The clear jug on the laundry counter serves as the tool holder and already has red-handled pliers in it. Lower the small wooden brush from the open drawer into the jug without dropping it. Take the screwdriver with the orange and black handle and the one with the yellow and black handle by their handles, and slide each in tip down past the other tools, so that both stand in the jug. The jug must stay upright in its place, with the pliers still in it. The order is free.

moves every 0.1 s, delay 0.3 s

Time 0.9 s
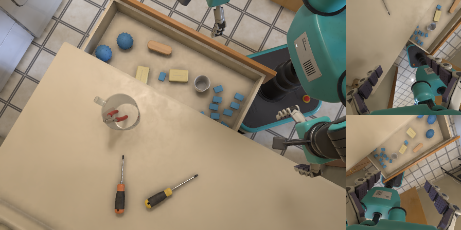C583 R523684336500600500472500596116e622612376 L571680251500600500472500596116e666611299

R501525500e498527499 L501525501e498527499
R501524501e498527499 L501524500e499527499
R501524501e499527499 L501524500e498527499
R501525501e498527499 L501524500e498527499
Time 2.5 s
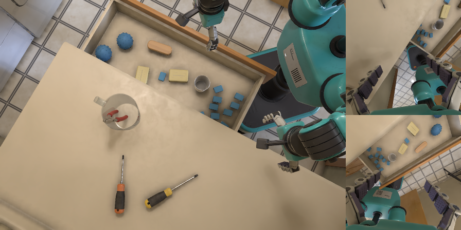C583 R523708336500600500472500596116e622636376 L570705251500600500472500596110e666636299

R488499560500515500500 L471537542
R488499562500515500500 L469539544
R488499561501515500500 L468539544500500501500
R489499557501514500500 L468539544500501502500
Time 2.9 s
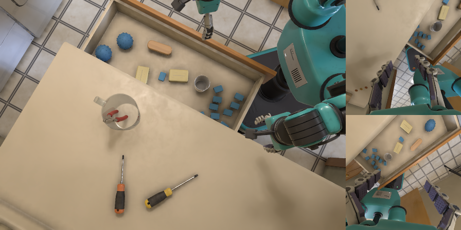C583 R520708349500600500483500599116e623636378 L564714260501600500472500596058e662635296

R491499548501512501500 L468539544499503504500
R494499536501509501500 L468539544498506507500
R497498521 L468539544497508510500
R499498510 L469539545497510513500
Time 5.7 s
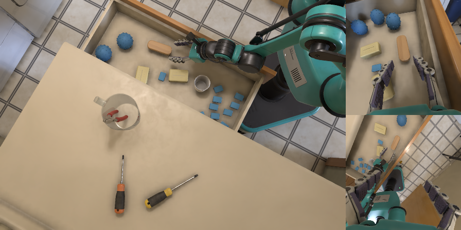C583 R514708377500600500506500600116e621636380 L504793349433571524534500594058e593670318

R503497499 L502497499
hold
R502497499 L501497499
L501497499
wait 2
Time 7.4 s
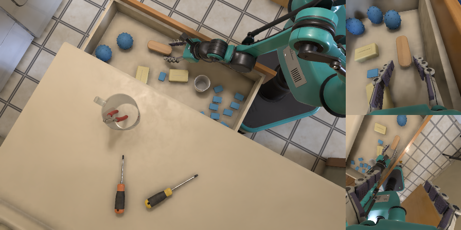C583 R514708377500600500506500600116e622636380 L497800351433571523533500594058e588678320

hold
hold
L501498499500500500460
L501498499500500500460
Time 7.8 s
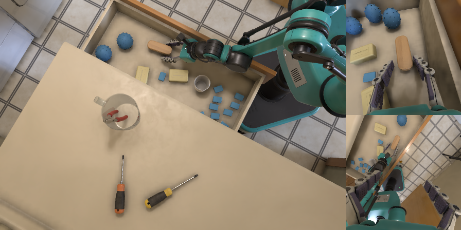C583 R514708376500600500506500600116e622636380 L495802352433571523533500594058e587680320

L501498499500500500460
L501498500500500500460
L501498500500500500490
L501498500500500500490
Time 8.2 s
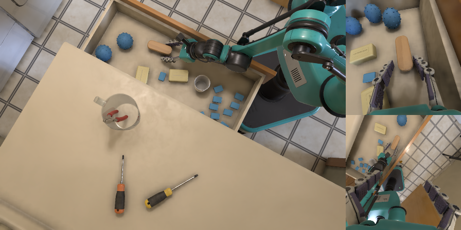C583 R514708376500600500506500600116e622636380 L495802352433571523533500594042e587680320

L501498500500500500490
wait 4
L501485496
L500470493
L498452488498502501500
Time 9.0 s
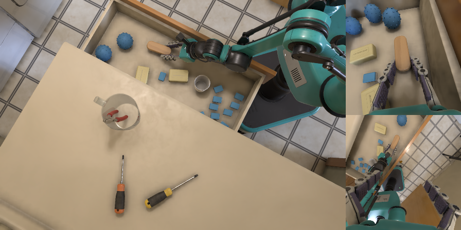C583 R514708376500600500506500600116e622636380 L495802352433571523533500594039e587680320

L495442484494504502500
L491436480487510503500
L489435477480516504500
L487435475475521505500
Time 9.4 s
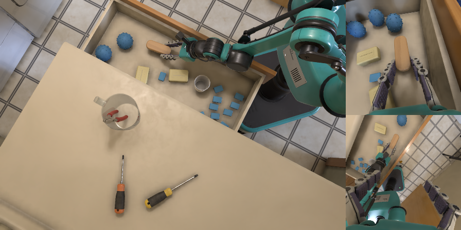C583 R514708376500600500506500600116e622636380 L494793350434571523534502594039e593670316

L486436473471524505500
L485437472470526505500
L484437471469527504500
L483439469469528503500
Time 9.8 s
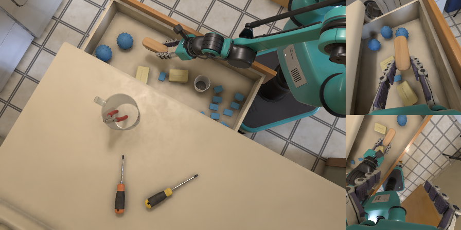C583 R514708376500600500506500600116e622636380 L490772342435574518550523583039e604657310

L482439467469528503500
L481441465470529502500
L481442464471529501500
L480443462471529500500
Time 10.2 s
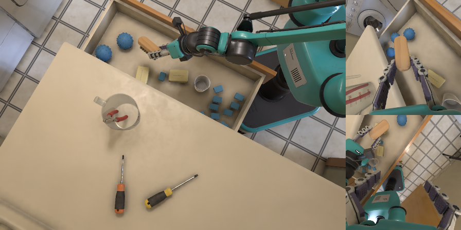C583 R514708376500600500506500600116e622636380 L485752333438578511571549550039e612650306

L479445460471529499500
L479446458471530498500
L478448457472530498500
L478450455473530497500
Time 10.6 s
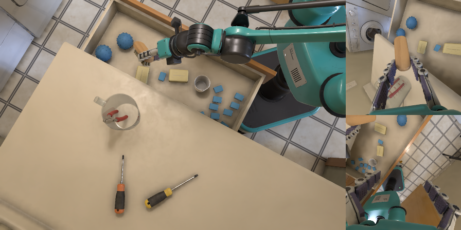C583 R514708376500600500506500600116e622636380 L478733321441581505581559506039e615648302

L477453453473530496500
L476456450474531495500
L476460448475531495500
L476466446476531495500
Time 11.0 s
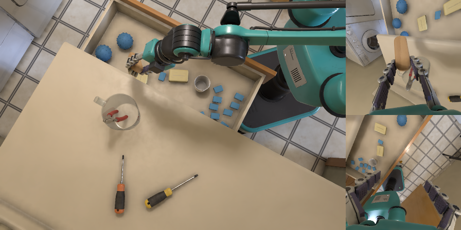C583 R514708376500600500506500600116e622636380 L471716307445584499577550460039e611650299

L476473447477529495500
L480486455481525495500
L486497466485519496500
L492502479491512498500
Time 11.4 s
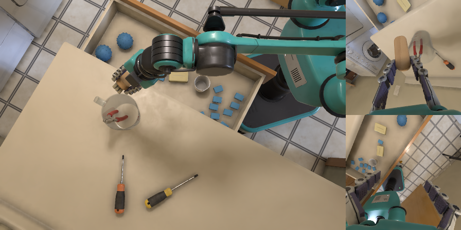C583 R514708376500600500506500600116e622636380 L462704290450586493559528424039e599659294

hold
hold
hold
hold
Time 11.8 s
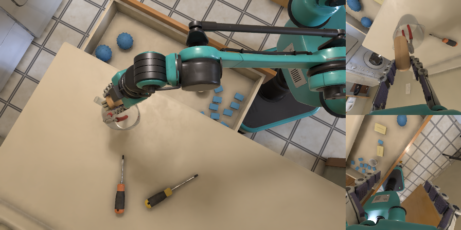C583 R514708376500600500506500600116e622636380 L457702279452587490542513410039e593666292

hold
L502508499
L502518499500501499500
L502528499
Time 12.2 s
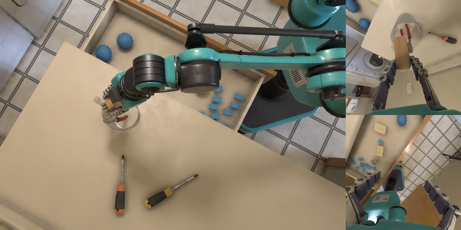C583 R514708376500600500506500600116e622636380 L457702279452587490541512410039e592666292

L502532499
L502534499
L502534500
L501534500
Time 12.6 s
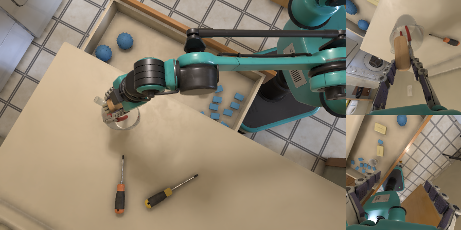C583 R514708376500600500506500600116e622636380 L457711279452587490541512409039e594665291

L501534500
L501534500
L502533500
L502530499
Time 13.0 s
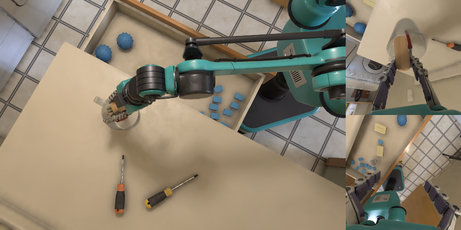C583 R514708376500600500506500600116e622636380 L457723279452587490541512409039e595664292

L502527499
L501522499
L501517499
L501513499
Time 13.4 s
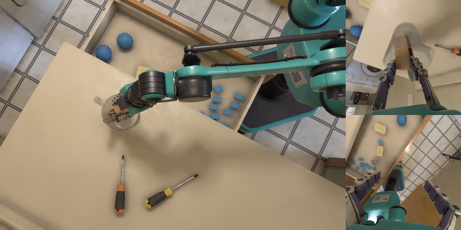C583 R514708376500600500506500600116e622636380 L457734279452587490541512409039e594665291

L501510499
L502506499500500500500
L502503499
hold
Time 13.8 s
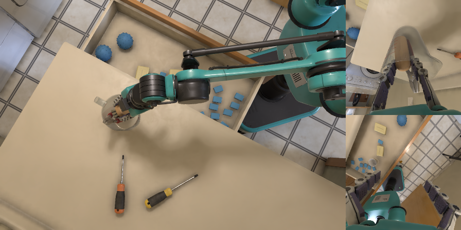C583 R514708376500600500506500600116e622636380 L457739279452587491541512409039e593666291

hold
hold
L501498500500500500510
L501495500500500500507
L501487500
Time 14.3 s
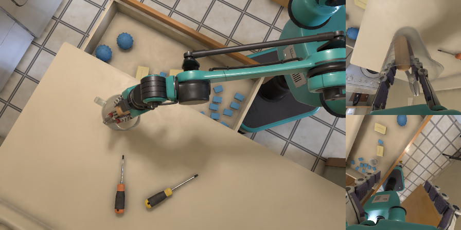C583 R514708376500600500506500600116e622636380 L457740279452587491541513409039e593666291

L501476500
L502461500
L502449499501499501500
L503444496504491501500
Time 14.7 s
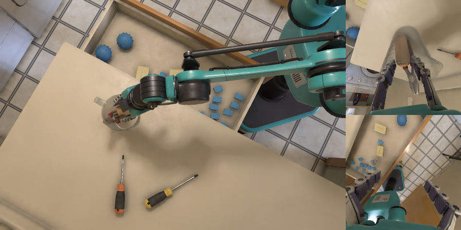C583 R514708376500600500506500600116e622636380 L457737279452587491541513409046e593666291

L505446491509482500500
L508455481513471500500
L512467471517464500514
L515480462518460501500
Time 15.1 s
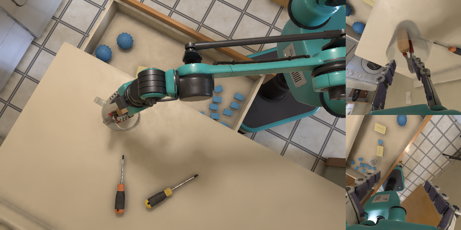C583 R514708376500600500506500600116e622636380 L457721278453588490548516414046e595664291

L518490457518459501500
L519498456518458500500
L519504456518458500500
L518508456517458500500
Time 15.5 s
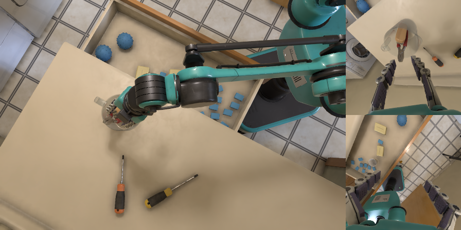C583 R514708376500600500506500600116e622636380 L461712267457590489579530446059e595664287

L518511456516457501500
L518512457516457501500
L518514458516457501500
L517515458515457500500
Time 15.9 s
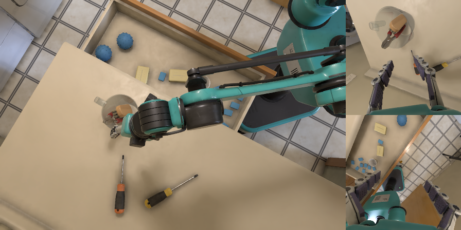C583 R514708376500600500506500600116e622636380 L467715252463592488593537496060e595664282

L517517458515457500500
L516518459514457500500
L517519459514457500500
L517520461513456501500
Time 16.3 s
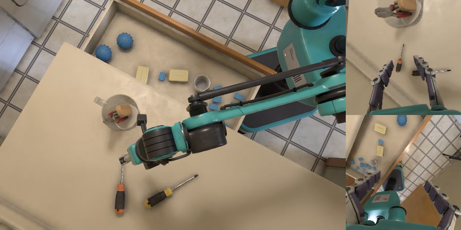C583 R514708376500600500506500600116e622636380 L472721238469594488581533548060e595666277

L517521461512456500500
L516522461512456500500
L515523462512456500500
L515524462511456500500
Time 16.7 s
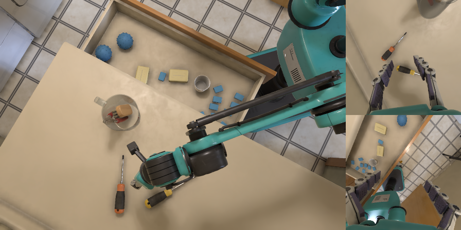C583 R514708376500600500506500600116e622636380 L478728225474596488547523585060e595669271

L514526464511456500500
L513527466510457500500
L511528469509459500500
L508525477507465500500
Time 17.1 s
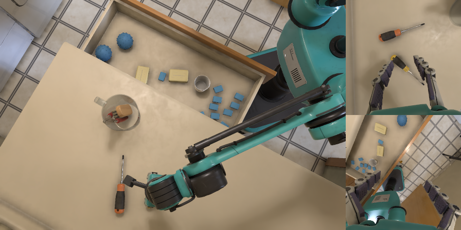C583 R514708376500600500506500600116e622636380 L482736212480597490498510599060e592676264

L505520485505473500500
L503512493503484500500
hold
hold
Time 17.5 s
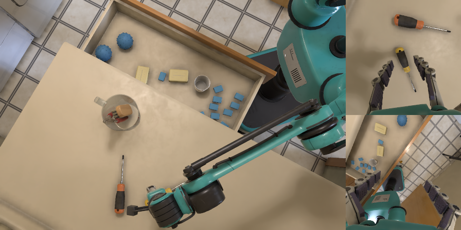C583 R514708376500600500506500600116e622636380 L485745203484598491457501590060e590683259

hold
hold
L501498500500500500500
L501499500
L500506500
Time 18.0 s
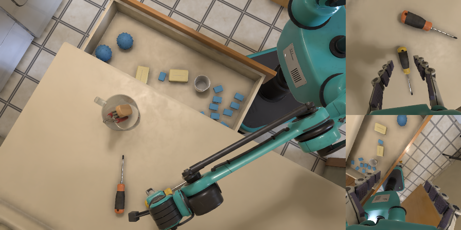C583 R514708376500600500506500600116e622636380 L485747203485598491452500587060e590684258

L498515499
L497521499
L497523498
L498521499
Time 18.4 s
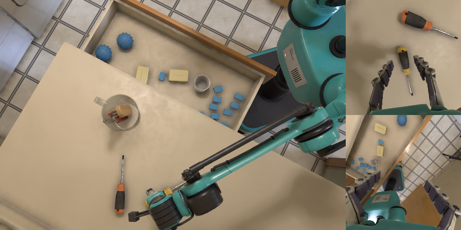C583 R514708376500600500506500600116e622636380 L485749202485598492452500587060e589685258

L498517499
L499514499
L499511499
hold
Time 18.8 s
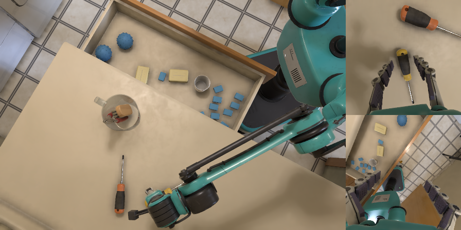C583 R514708376500600500506500600116e622636380 L483757202485598492452500587060e588688257

hold
hold
L501499501500500500460
L501499501500500500460
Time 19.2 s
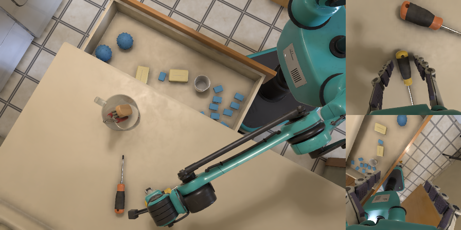C583 R514708376500600500506500600116e622636380 L483760201485598492452500587060e587690257

L501498501500500500460
L501498501500500500460
L501498501500500500463
hold
hold
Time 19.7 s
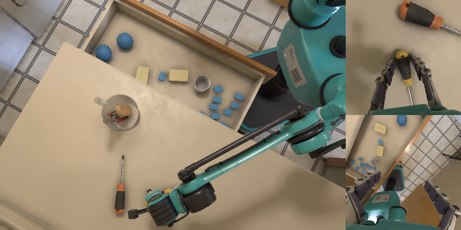C583 R514708376500600500506500600116e622636380 L483760201485598492452500587032e587690257

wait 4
L501498501
hold
hold
L501486501500501505500
L500472502500503510500
L499457504499505515500
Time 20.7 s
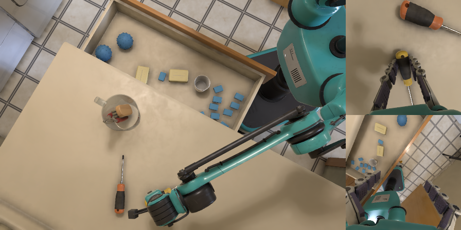C583 R514708376500600500506500600116e622636380 L483760201485598492452500587032e587690257

L498447506499507519500
L495442510499508521500
L493441513499508523500
L491442518499508523500
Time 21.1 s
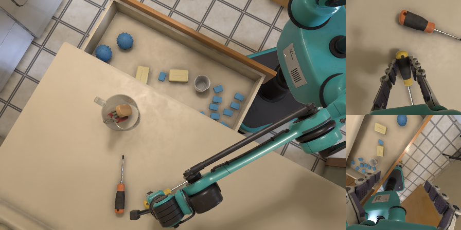C583 R514708376500600500506500600116e622636380 L482752202473596492455495589032e594676259

L489444522499508523500
L488446527499508523500
L486448530499508523500
L485450533499508523500
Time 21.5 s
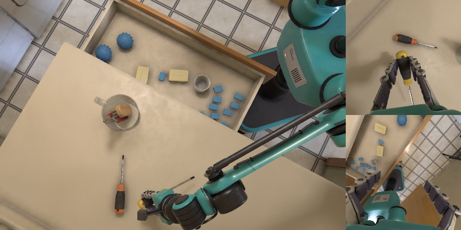C583 R514708376500600500506500600116e622636380 L479733207449586494466486593032e605662264

L484452536499508523500
L483454538499508523500
L482455539500508523500
L482456540500508524500
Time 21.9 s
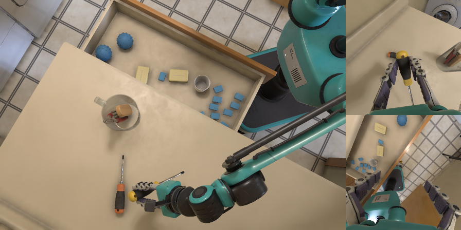C583 R514708376500600500506500600116e622636380 L474716217428570499479480596032e613653270

L482458541499508524500
L482459542499508524500
L482460543499508523500
L482461544499508523500
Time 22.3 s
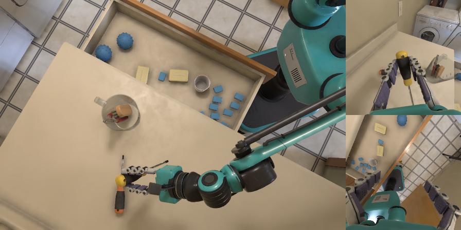C583 R514708376500600500506500600116e622636380 L468702230413549506494477597032e617649274

L482463544499508523500
L482466544499508523500
L483470543499508522500
L487480537500506518500
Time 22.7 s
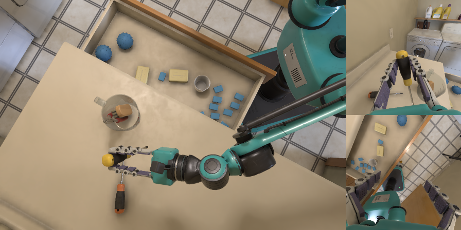C583 R514708376500600500506500600116e622636380 L461689244404524513508479597032e617648277

L491490528500505514500
L496496517
L499498508
hold
